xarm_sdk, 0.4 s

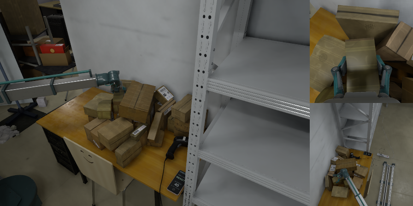R 818 -570 209, 48 33 -81, 56 -83 0, 69. Base. Camera -162 -1531 1053, 68 45 -58, 54 -84 -3
arm.set_servo_cartesian([817.6, -569.5, 208.6, 179.9, -35.5, 34.3])
arm.set_gripper_position(614)
base.move(0.0, 0.0, 0.0)

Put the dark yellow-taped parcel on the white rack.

arm.set_servo_cartesian([811.3, -569.1, 287.1, 180.2, -35.2, 34.1])
arm.set_gripper_position(530)
